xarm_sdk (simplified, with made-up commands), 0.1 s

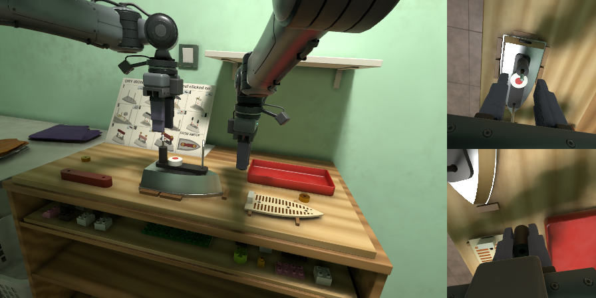R 375 -139 95, 0 0 -100, 100 2 0, 21. L 315 61 183, 0 0 -100, 100 2 0, 37. Base. Camera -204 -221 321, 92 22 -31, 25 -97 7
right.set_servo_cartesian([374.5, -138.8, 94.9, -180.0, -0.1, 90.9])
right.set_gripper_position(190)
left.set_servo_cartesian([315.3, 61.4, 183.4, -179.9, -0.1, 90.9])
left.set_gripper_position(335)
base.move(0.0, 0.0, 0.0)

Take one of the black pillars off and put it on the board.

right.set_servo_cartesian([375.4, -138.5, 73.9, -180.0, 0.0, 90.9])
right.set_gripper_position(0)
left.set_servo_cartesian([315.9, 62.7, 155.4, -179.9, -0.2, 90.9])
base.move(0.0, -0.2, 0.0)
